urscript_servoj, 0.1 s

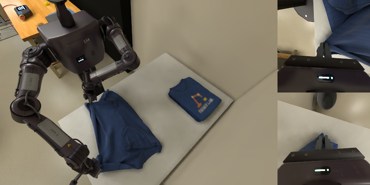R joints 90 31 -124 52 -57 17 8, 637 -335 53, 11 0 -99, -93 -34 -10, 8. L joints 82 -7 -116 110 -53 -19 112, 201 -133 36, -6 -26 -96, 100 1 -7, 4. Torso joints 759. Base. Camera 819 -166 942, -41 35 -84, 65 76 0
servoj([1.5766, 0.5406, -2.1607, 0.9047, -0.9871, 0.2992, 0.1344]) # right
rq_move(238) # right
servoj([1.4325, -0.1282, -2.0217, 1.9179, -0.9251, -0.3260, 1.9595]) # left
rq_move(247) # left
set_torso([0.759])
set_base([0.000, 0.000, 0.0000])

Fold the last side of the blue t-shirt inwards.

servoj([1.6077, 0.5638, -2.1357, 0.9548, -1.0148, 0.2699, 0.1767]) # right
rq_move(239) # right
servoj([1.4360, -0.1266, -2.0152, 1.9211, -0.9302, -0.3211, 1.9623]) # left
rq_move(253) # left
set_base([0.000, 0.000, 0.0004])
